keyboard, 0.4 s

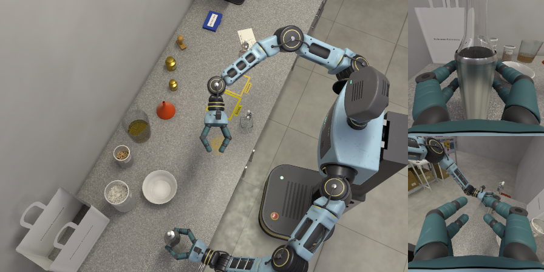R 16 1356 493, -3 35 -94, -99 -11 -1, 28, tips 19 -22 131, 19 22 131, -19 22 131, -19 -22 131. L -147 1611 211, -90 6 44, 44 0 90, 55, tips 19 35 131, 19 -36 131, -19 -36 131, -19 36 131. Camera 2669, -2 93 37, 100 2 0

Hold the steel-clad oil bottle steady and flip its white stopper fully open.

R> a2 f7 s15 k3 e3 l2 L> d1 r9 w1 x19 thumb 0 -27 -10 index 0 40 -17 middle 0 40 -17 ring 0 -40 -17
